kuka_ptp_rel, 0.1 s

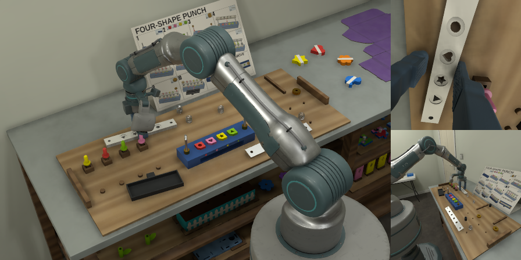R joints -4 54 73 2 58 -70, 689 59 23, -8 2 -100, -95 29 8, 43. Torso joints 191. Base. Camera -482 761 1174, 60 -47 -65, -64 -77 -4

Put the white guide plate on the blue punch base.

PTP_REL {A1 -0.03, A2 0.10, A3 -0.12, A4 0.00, A5 0.06, A6 0.04}
GRIP(3.3)
